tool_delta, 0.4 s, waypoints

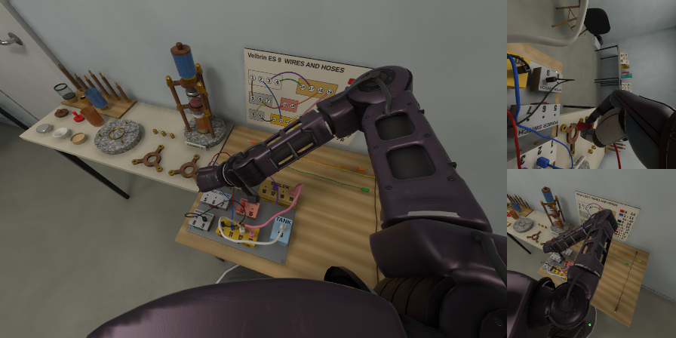R -129 491 270, -20 81 54, -93 1 -36, 2, tips 13 29 104, 13 48 106, 5 38 53, -9 36 47, -19 35 43. Base. Head -5 57. Camera 645, 0 84 54, 100 0 0

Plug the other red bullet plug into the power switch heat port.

R531504534478483476499t502515495i503484494m500500500r500500500l501499502 B500500500 E499500
